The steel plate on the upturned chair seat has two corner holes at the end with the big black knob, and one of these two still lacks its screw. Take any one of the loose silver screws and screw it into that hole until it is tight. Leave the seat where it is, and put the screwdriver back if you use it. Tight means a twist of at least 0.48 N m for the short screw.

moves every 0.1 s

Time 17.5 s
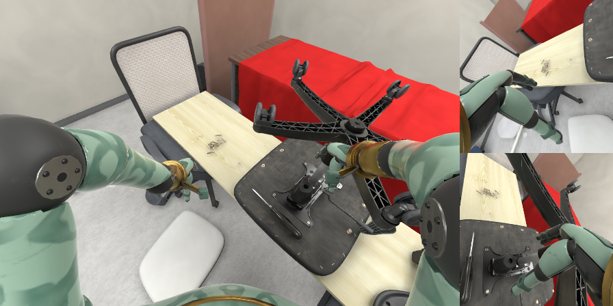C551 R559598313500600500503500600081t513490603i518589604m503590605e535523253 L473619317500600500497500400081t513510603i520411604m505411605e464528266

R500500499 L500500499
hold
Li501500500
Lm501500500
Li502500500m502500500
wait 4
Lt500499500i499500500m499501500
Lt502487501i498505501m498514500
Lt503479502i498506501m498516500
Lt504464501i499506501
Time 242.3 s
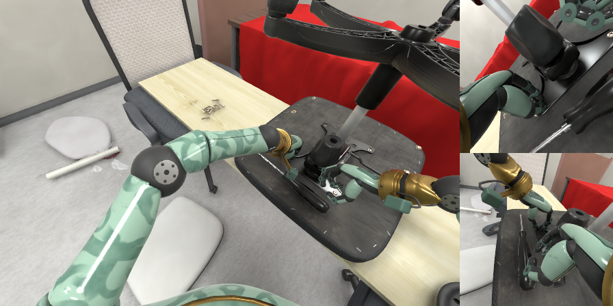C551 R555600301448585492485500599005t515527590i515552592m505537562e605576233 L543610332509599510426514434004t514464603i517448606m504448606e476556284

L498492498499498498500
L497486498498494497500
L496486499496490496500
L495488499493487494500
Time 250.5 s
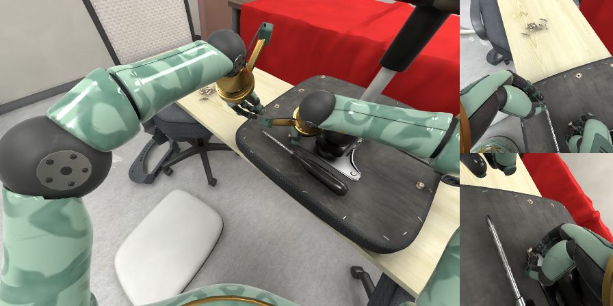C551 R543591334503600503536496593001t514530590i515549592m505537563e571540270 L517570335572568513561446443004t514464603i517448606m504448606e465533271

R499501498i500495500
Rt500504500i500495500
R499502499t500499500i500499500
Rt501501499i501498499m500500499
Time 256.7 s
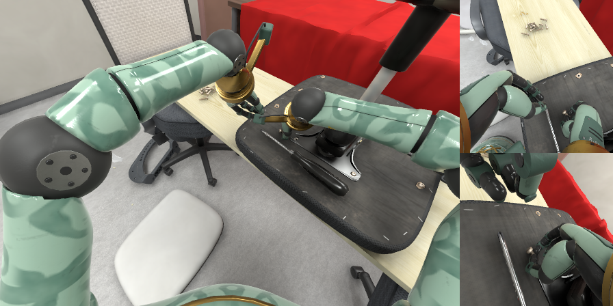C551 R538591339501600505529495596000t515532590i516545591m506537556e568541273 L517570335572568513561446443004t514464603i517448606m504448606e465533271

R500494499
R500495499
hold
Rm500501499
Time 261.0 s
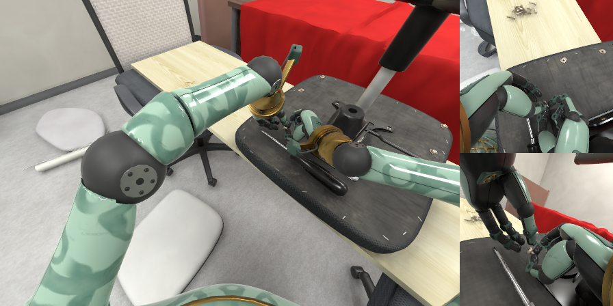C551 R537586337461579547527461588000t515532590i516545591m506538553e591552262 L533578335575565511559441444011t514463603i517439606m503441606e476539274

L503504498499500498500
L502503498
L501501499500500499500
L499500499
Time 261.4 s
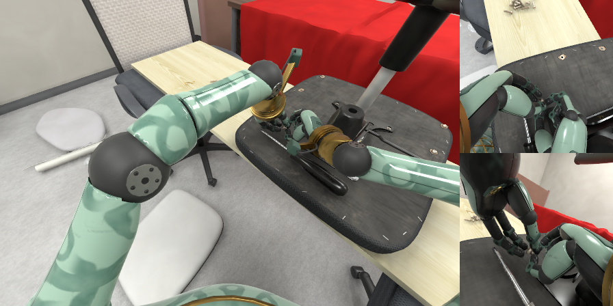C551 R537586337461579547527461588000t515532590i516545591m506538553e590552262 L534580335577563511558439445011t514463603i517439606m503441606e476540275

hold
hold
hold
Le499506504
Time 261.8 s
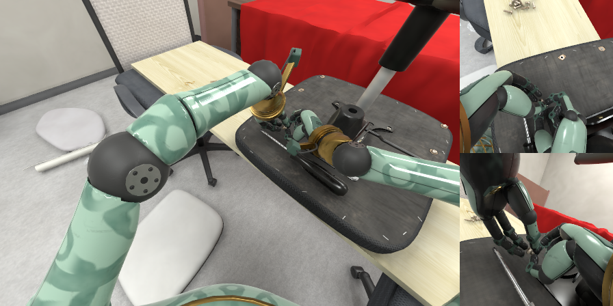C551 R537586337461579547527461588000t515532590i516545591m506538553e591552262 L534580335577563511558439445011t514463603i517439606m503441606e476540275

Le496509508
Le494510510
Le494510510
L499501498e495510510
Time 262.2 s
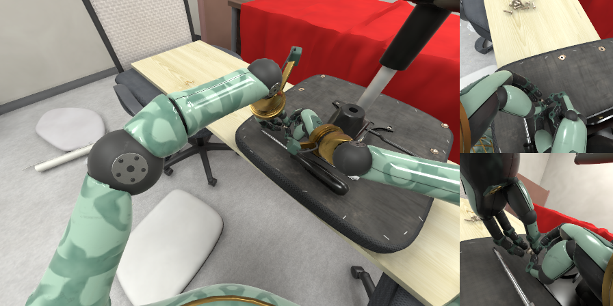C551 R537585337461579547527461588000t515532590i516545591m506538553e590552262 L534579335577563511558439445011t514463603i517439606m503440606e473543278

Rt501503499 Le496511509
L500501499501500500500
L501502499501500501500e504508504
L502502499501500502500e507508502
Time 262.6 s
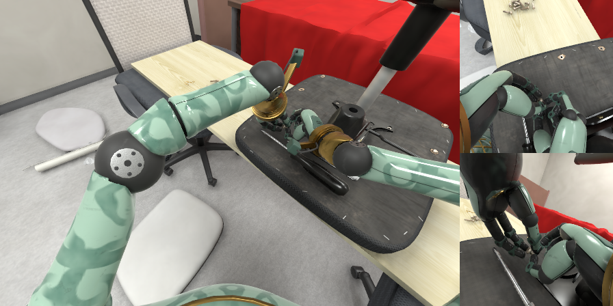C551 R537586337461579547527461588000t515532590i516545591m506538553e591552262 L535580335576564511558440445011t514463603i517439606m503440606e472545280

L502502499501499502500e508506500
L502502498
L501502498501500500500
L500502499
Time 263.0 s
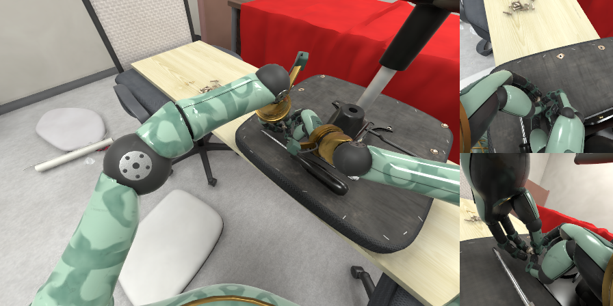C551 R537586337461579547527461588000t515532590i516545591m506538553e590552262 L536581335575565513560442444011t514463603i517439606m503440606e474546280

L498501500
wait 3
Li501502500m500502500
hold
hold
Li500502500m500502500
hold
Li500502500m500502500
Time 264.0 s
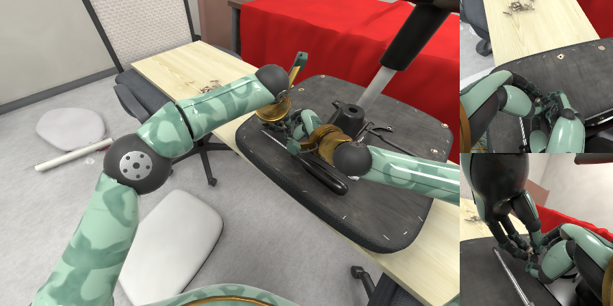C551 R537586337461579547527461588000t515532590i516545591m506538553e590552262 L536581335575565513559442444009t514464603i518441606m503443606e474547280

hold
Li500502500m500502500
Lm500502500
Li500502500m500502500
Lm500502500
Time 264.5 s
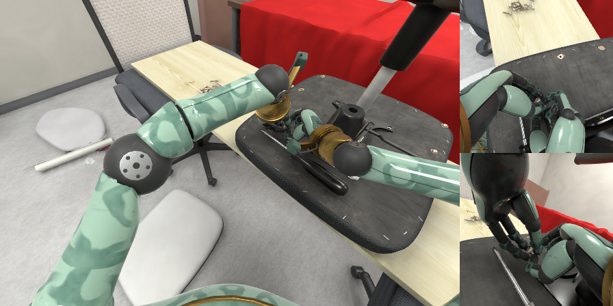C551 R537586337461579547527461588000t515532590i516545591m506538553e590552262 L536581335575565513559442444006t514464603i518444606m503446606e474547280

Li500502500m500502500
Lm500503500
Li500502500
Li500502500
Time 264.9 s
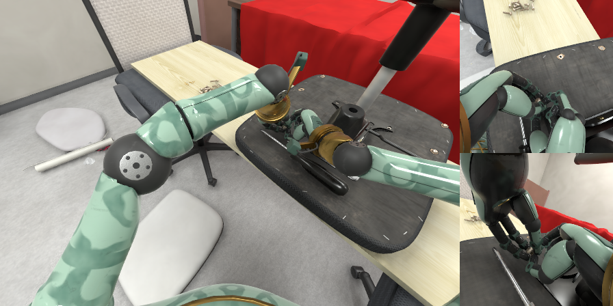C551 R537586337461579547527461588000t515532590i516545591m506538553e591552262 L536581335575565513560442444005t514464603i518445606m503447606e474547280

Li500502500
L499500498i499503499
Rt501502499 Lm500501499
Rt500501500i500499500
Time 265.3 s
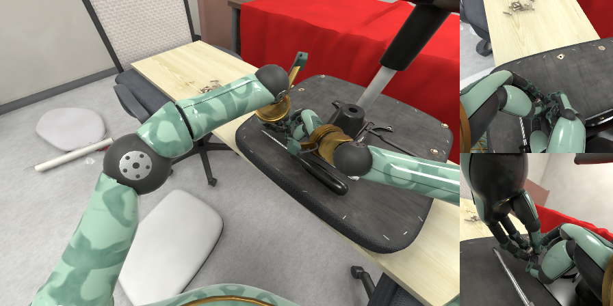C551 R537586337461579547527461588000t515532590i516545591m506538553e591552262 L536581335575565513560442444004t514464604i518446606m503448606e474547280

Rt500499500i500501500
Rt500498500i500502500 Li500502500
Rt500497500i500504500 Lt499499500
Rt500496500i499504500
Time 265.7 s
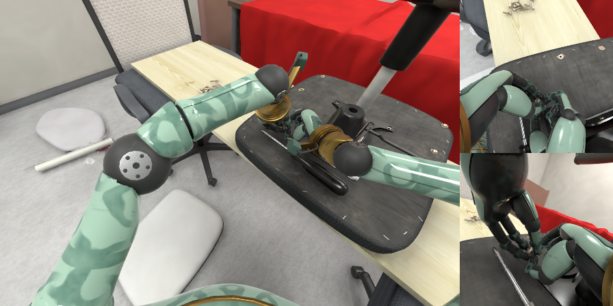C551 R537586337461579547527461588000t515530590i516546591m506538553e591552262 L536581335575565513560442444004t514464604i518446606m503448605e474547280

Rt500496500i499504500
Ri499504500
Rt500497501i500503501 Lt501500500
hold
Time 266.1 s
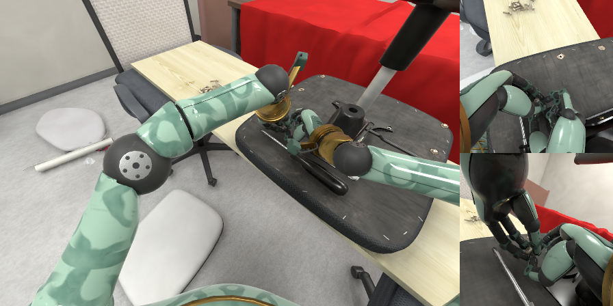C551 R537586337461579547527461588004t514527589i515551591m506538553e591552262 L536581335575565513559442444003t513463604i518448606m503448605e474547280

Rt501498501
Ri500499500
Li500501500
hold
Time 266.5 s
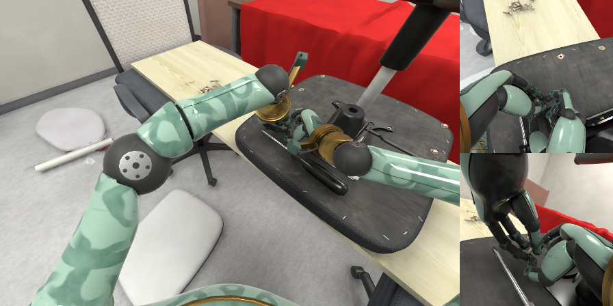C551 R537586337461579547527461588005t515526590i515551591m506538553e591552262 L536581335575565513560442444003t514463604i518448606m503448605e474547280

hold
hold
L498499498
L496498498
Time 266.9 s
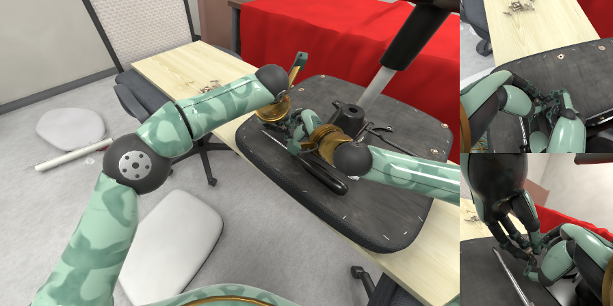C551 R537586337461579547527461588005t515526590i515551591m506538553e591552262 L536581335575565513560442444002t514463604i518449606m503448605e474546280

L495498498
Rt500501500i500501500m500500501 L494498498
R502498498500501499500m500499504 L495498498
R504497497499501498500m500499506
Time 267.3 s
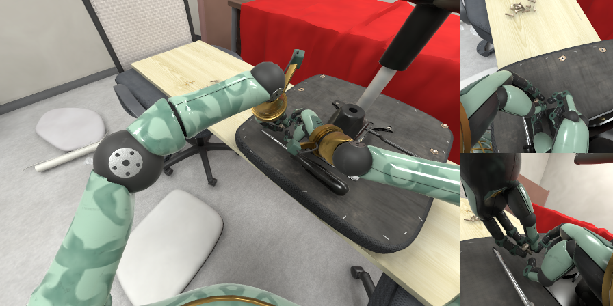C551 R537585337462580547527461588006t515526590i515551591m506537555e591551261 L534580335575565513559442444002t514463604i518449606m503448605e472545280

R503496496498503496500m500499506
R501495494498505495500m500500505
R501493491497508492500
R501492488495510490500
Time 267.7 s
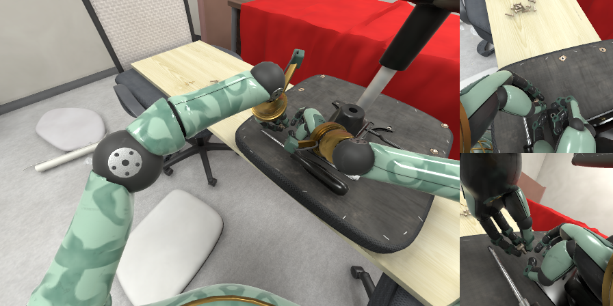C551 R539583335472584547531462587005t515527590i515552591m506537561e588547261 L534580335575565513559442444002t514463604i518449606m503448605e472545280

R502491483493510489500
R504490478493507491500
R506490474492499497500
R507492471492491503500
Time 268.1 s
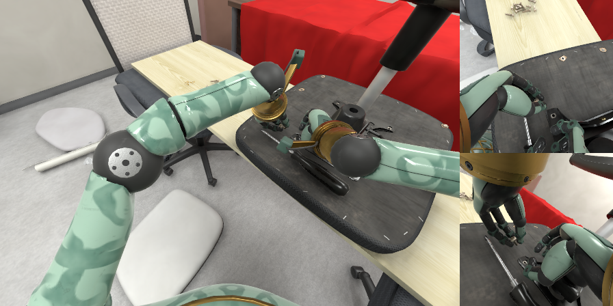C551 R542579326486591539534467588005t515527590i515552591m506537562e587541256 L534580335575565513559442444002t514463604i518449606m503448605e472545280

R507493471492487506500
R507494472492487507500e526525478
R507495474493487508500e523530482
R508495476493487508500e519530484
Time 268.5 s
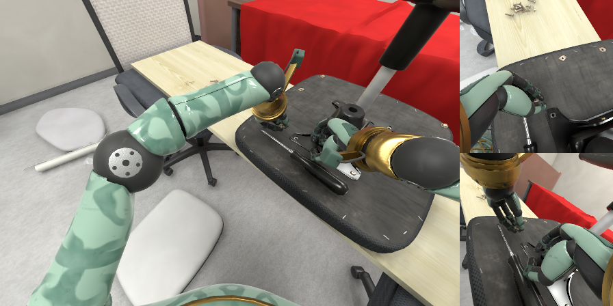C551 R545577313470592525519480596005t515527590i515552591m506537562e597550246 L534580335575565513559442444002t514463604i518449606m503448605e472545280

R510496478493486507500
R512498481492486507500
R514500485492487508500
R515502489493487507500
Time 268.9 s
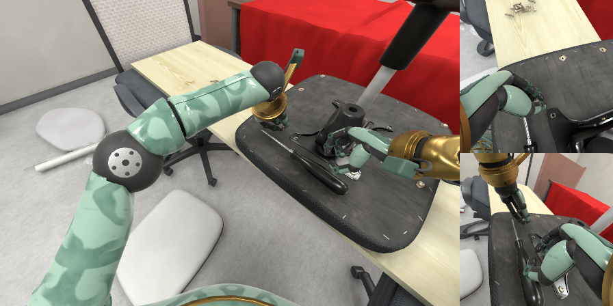C551 R550576304456590506500493600005t515527590i515552591m506537562e603561240 L534580335575565513559442444002t514463604i518449606m503448605e472545280

R513502492494489506500
R510501493496491505500
R507501495497494503500
R505501497498496502500
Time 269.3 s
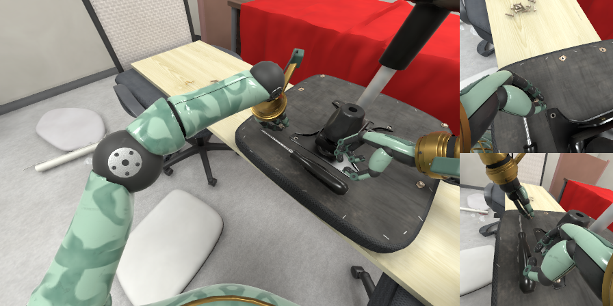C551 R554576301449586494486499599005t515527590i515552591m506537562e604566238 L534580335575565513559442444002t514463604i518449606m503448605e471545280

hold
hold
hold
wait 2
R499500499 L499501499
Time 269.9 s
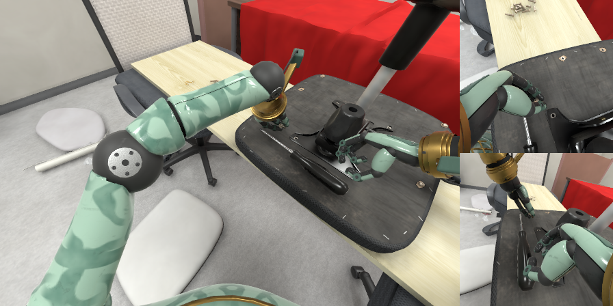C551 R555577301449586492484500599005t515527590i515552591m506537562e604566238 L534580335575565513559442444002t514463604i518449606m503448605e471545280

Re501497500 Le501499502
R499501499e501495499 Le500494503
Re501494498 Le499491504
Re501493498 Le499491504
